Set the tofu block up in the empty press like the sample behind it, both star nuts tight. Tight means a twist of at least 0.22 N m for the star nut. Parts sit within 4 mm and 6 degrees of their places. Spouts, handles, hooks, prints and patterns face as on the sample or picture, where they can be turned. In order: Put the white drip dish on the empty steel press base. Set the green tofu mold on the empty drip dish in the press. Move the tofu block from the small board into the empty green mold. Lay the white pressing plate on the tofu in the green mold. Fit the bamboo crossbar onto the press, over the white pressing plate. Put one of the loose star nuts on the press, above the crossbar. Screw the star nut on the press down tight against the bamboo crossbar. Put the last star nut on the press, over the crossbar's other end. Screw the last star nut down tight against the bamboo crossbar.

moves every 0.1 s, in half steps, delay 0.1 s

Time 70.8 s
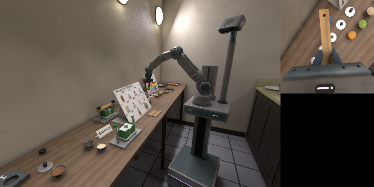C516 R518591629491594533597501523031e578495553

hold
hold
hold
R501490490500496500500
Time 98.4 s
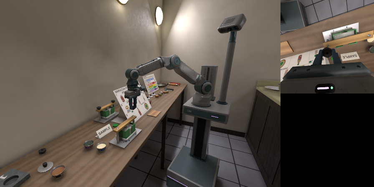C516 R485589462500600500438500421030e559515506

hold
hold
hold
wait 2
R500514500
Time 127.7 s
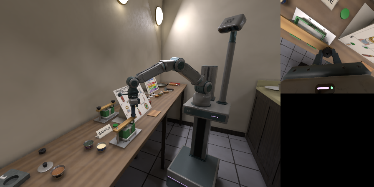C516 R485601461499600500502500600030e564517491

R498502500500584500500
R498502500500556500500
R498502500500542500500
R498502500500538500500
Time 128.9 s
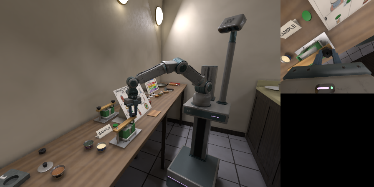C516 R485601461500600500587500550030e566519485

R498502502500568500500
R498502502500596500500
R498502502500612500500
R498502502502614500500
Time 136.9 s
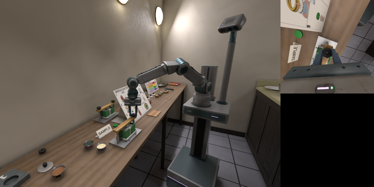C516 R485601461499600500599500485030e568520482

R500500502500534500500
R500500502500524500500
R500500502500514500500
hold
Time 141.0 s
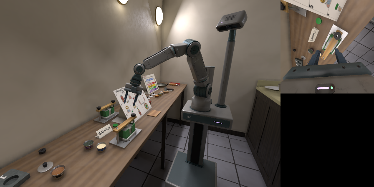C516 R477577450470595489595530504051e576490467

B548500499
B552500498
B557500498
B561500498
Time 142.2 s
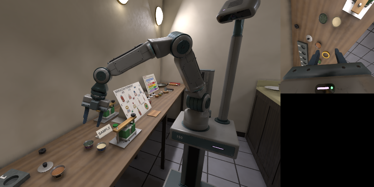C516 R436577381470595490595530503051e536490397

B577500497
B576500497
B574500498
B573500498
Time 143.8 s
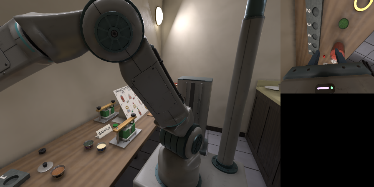C516 R385577300470595491595530501051e485490313

B516500499
B510500500
hold
hold
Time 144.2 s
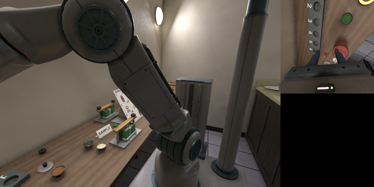C516 R383577296470595491595530500051e482490309

R500500504 B500500500
R499504510500498500500
R496510524502494498500
R491518549504490496500
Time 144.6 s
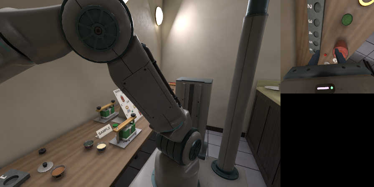C516 R382578299471595491595530502051e482490311

R487524573504486496500
R484532587504482494500
R483534597506480494500
R483536599506478494500
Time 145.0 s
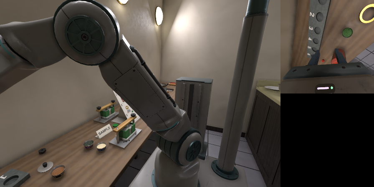C516 R379584316476597491596525515051e474492318

R483536599506478494500
R483536601506480494500
R483536601506480494500
R481536600506480494500
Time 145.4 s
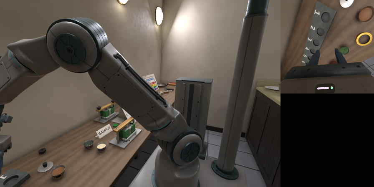C516 R376592337482598491593520530051e465497327

R481536600506480494500
R483536601506478494500
R483536601506478494500
R483536601506480494500
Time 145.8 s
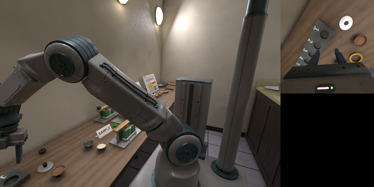C516 R372599358488599493588514545051e456505338

R481536600506480494500
R483536599506480494500
R483536601506480494500
R483536601506480494500
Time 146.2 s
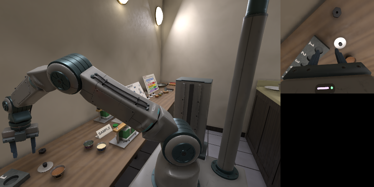C516 R368607379494600496581508558051e447516350

R481536600506480494500
R483532593506480496500
R486528583506482496500
R490520561504488496500
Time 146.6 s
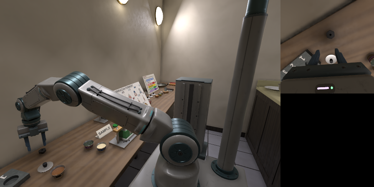C516 R365614399499600499572502569051e442531362

R493514537502492498500
R497506516
hold
R500500500
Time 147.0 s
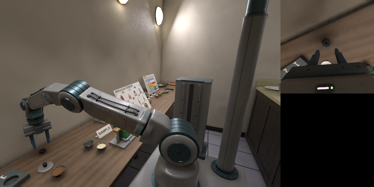C516 R364616404500600500569500572051e441536366

hold
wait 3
R494510502
R488524507
R485544513
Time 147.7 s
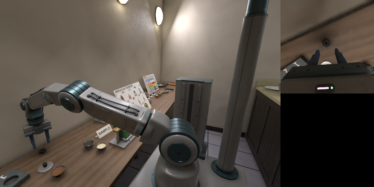C516 R363617404500600500569500572051e440540367

R483556513502502500500
R489552509
R494538504
R500518502
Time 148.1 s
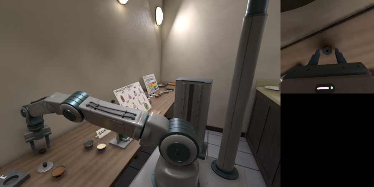C516 R361627407500600501570499571051e438550370

hold
hold
R500498498500500500466
hold
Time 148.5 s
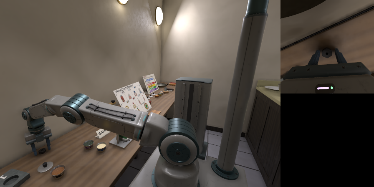C516 R361629407500600501570500571051e438550370

hold
R500500500
hold
hold
R500486500
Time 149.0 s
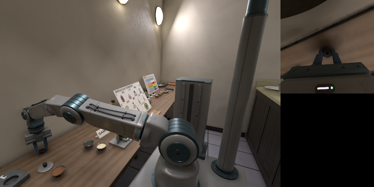C516 R361629407500600501570500571030e438550370

R502470500500498500500
R510442501500496500500
R522426502500490500500
R545434507500480500500
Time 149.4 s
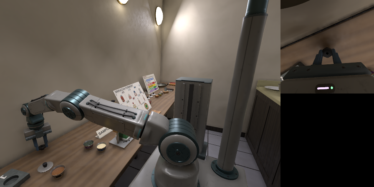C516 R363618407500600501568500574030e440541369

R567456509500470500500
R579470512500464500500
R583472510500462498500
R581474510500462498500
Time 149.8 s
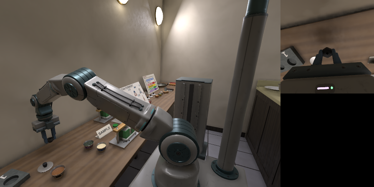C516 R378611409499600501548500588030e448521366

R581474510500462498500
R581474510500462500500
R581474512500464500500
R579476512500464500500
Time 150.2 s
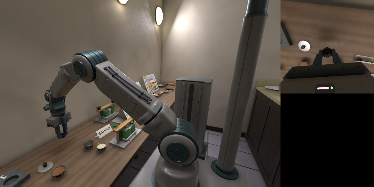C516 R395606412499600501522499597030e459506367

R579476510500462498500
R579474512500462498500
R581474512500464498500
R579474512498464500500
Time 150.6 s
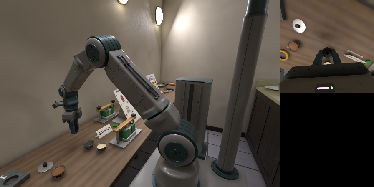C516 R411600414500600501495499600030e471495368

R579474510498462500500
R579474512500462500500
R581476512502464498500
R581476510500464498500
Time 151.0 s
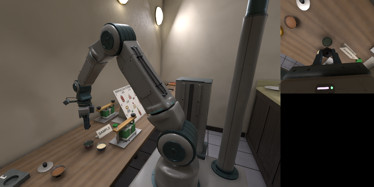C516 R428595417500600501469499595030e483487369

R579476510500462500500
R579474512500462500500
R579474512500464500500
R579474512500464498500
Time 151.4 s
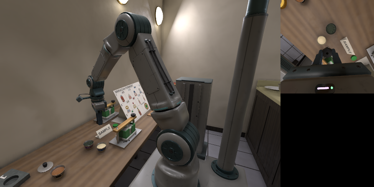C516 R445590419499600501444499583030e496481367

R579476510500462498500
R577482511500462500500
R573490511500466500500
R549506509500478500500
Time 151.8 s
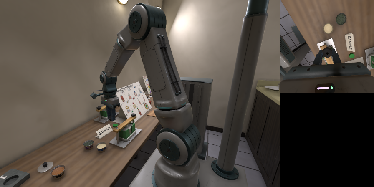C516 R461586421499600501425499566030e506477365

R522520504500490498500
R504518500
R500508500
hold
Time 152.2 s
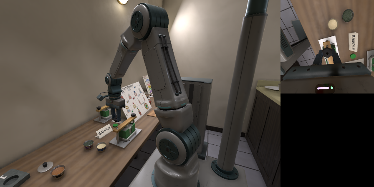C516 R464589422500600500422500562030e506477365

hold
hold
hold
hold
R500514500
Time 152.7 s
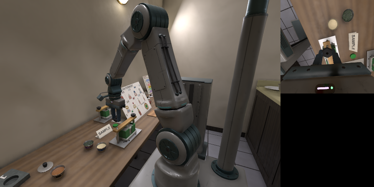C516 R464589422500600501422500562030e506477365

R500530500
R500538502
R500534502
R500522500
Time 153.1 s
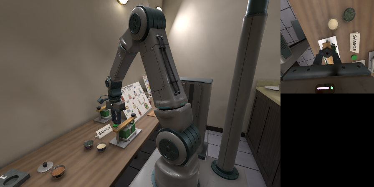C516 R464595422500600500422500562030e503479369

hold
hold
hold
R500502500
R500506500
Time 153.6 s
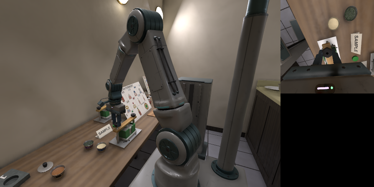C516 R464597422500600501422500562030e502479369

R500508500
R500510500
R500510500
R500512500
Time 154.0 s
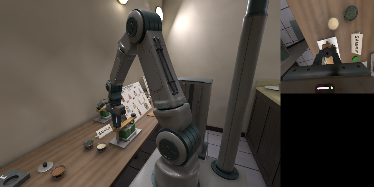C516 R464599422500600500422500562030e501480370

R500510500
R498510500
R500510500
R500500500
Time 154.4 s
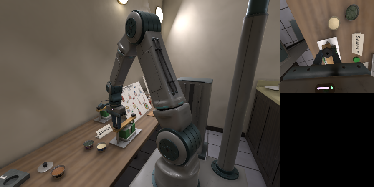C516 R464600422501600500422500562030e501480371

hold
hold
hold
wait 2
R500500500502544502500
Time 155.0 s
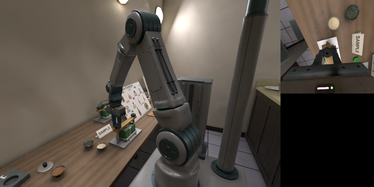C516 R464600422501600500422500562030e501480370

R500500500502590502500
R500500502502612502500
R500500502502614502500
R500500502504614502500
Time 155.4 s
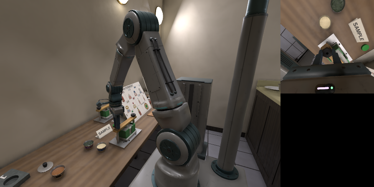C516 R464600422500600500472500596030e498480368

R500500500504614500500
R500500500502614500500
R502500500502614500500
R502500500502616500500
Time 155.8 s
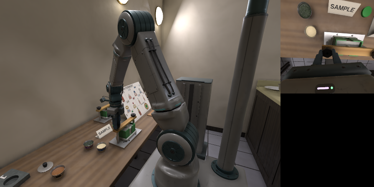C516 R464600422500600501552499586030e494481365

R502500500502616500500
R502500500502614500500
R500500500502614500500
R500502500502614500500
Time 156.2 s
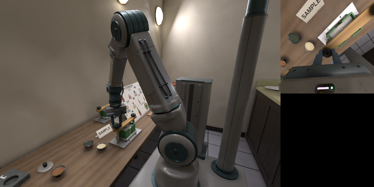C516 R464600422500600501598500520030e488482361

R500502500502614500500
R500502500502616500500
R500502500502616500500
R500502500502614500500e469514482
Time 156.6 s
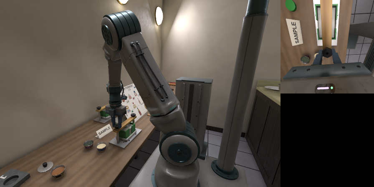C516 R464600422500600500581500441030e482485357

R500502500502614500500
R500502500502616500500
R500502500502616500500
R500502500502614502500
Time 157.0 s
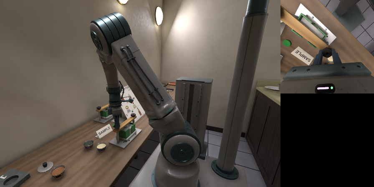C516 R464600422500600500511500401030e474489352

R500502502500604500513
R500502502500566500500
R500502500500526500500
hold
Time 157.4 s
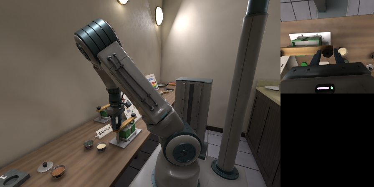C516 R464600422500600500453500412043e468493349

R502498500500494500500
R500500500500462500500
R500500500500426500500
R500500500500402500500
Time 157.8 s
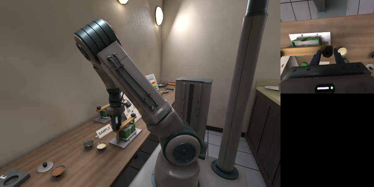C516 R464600422500600500468500405043e471491351

R500498500500390500500
R500500500500386500500
R500500500500386500500
R500500500500386500500
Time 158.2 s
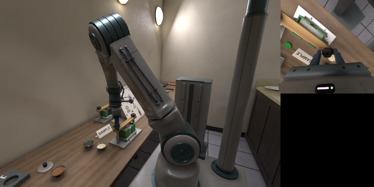C516 R464600422500600500545500411043e480486356

R500498500500386500500
R502498500500386500500
R500500500500386500500
R500500500498386500500
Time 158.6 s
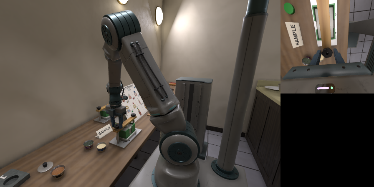C516 R464600422500600501596500472043e487483360

R500500500500384498500
R500500500500384500500
R500500498500386500500
R500500500500386500500
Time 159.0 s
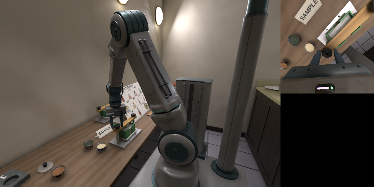C516 R464600422500600501585499553043e492481364

R500500500500386498500
R500500500500386498500
R500500500500386500500
R500500500500386500500
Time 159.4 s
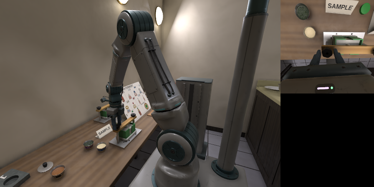C516 R464600422501600502519498598043e496480367

R500498500500384500500
R500500500500384498500
R500500500500386498500
R500500500498386500500
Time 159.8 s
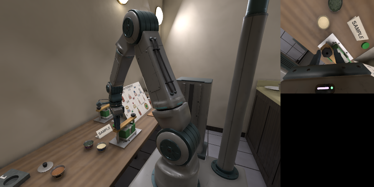C516 R464600422500600502440499580043e500480370

R500500500498386500500
R500500500500394500500
R500500498500408500500
R500500498500444500500
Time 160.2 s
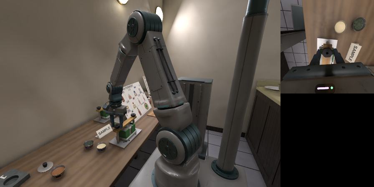C516 R464600422500600501401500514043e503480372

hold
hold
hold
R500498500500500500474
